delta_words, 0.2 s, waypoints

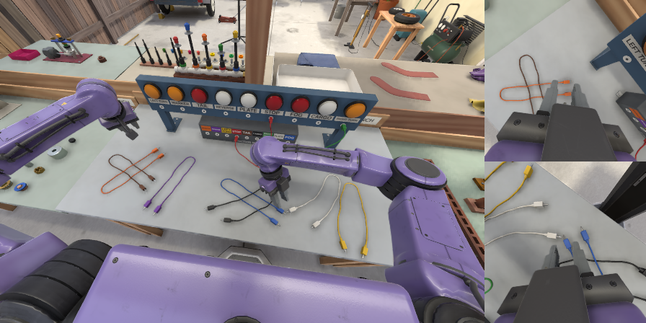R 136 551 204, 33 86 -38, -76 0 -65, 29. L -424 433 451, -27 87 42, 84 0 54, 30. Base. Head 7 56. Camera 625, 0 83 56, 100 0 0

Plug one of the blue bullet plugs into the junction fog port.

R left 4 down 9 near 3 ccw 10 L right 0 B500500500
